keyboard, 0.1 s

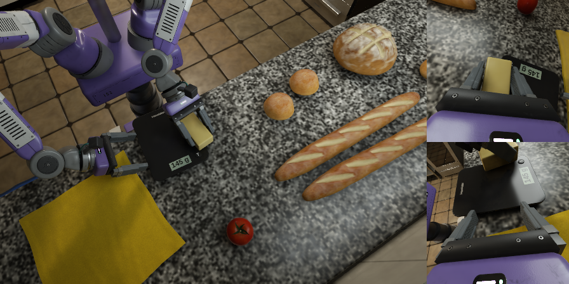R -246 697 297, 74 57 35, 42 0 -91, 94. L -64 677 336, 44 68 -59, -80 0 -60, 57. Camera 724, -4 91 42, 100 4 0

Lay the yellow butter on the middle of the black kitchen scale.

L> a9 r8 w5 x3
